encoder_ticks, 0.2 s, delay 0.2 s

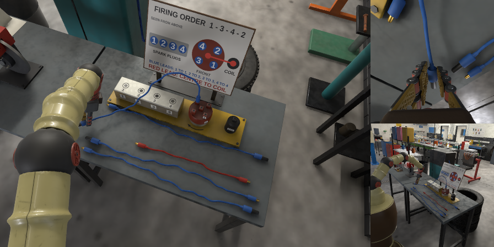R joints -29 50 25 50 19 60 62, 648 437 56, -20 22 -96, -69 -72 -2, 19. Torso joints 253. Base. Camera 323 -82 993, 46 13 -88, 39 -92 7
1716,2616,2328,2616,2266,2735,2756,19,253,0,0,2048

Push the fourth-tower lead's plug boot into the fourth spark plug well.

1753,2445,2402,2741,2289,2601,2616,0,253,0,0,2048
